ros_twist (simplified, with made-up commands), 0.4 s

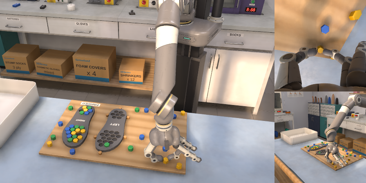R 680 250 33, -6 8 -99, -58 81 10, 17, tips 0 -22 158, 30 121 160, 0 18 160, -30 123 159. Base. Camera 1385 535 862, -71 -42 -56, -52 86 1

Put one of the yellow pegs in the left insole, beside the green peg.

twist: {linear: {x: 0.000, y: 0.002, z: 0.003}, angular: {x: 0.00, y: 0.00, z: 0.00}}
gripper: {position: 0.009}
thumb: {thumb_x: 0.000, thumb_y: 0.001, thumb_z: 0.000}
index: {index_x: 0.000, index_y: 0.000, index_z: 0.000}
middle: {middle_x: 0.000, middle_y: -0.003, middle_z: 0.000}
ring: {ring_x: 0.000, ring_y: 0.000, ring_z: 0.000}
cmd_vel: {linear: {x: 0.000, y: 0.000}, angular: {z: 0.000}}
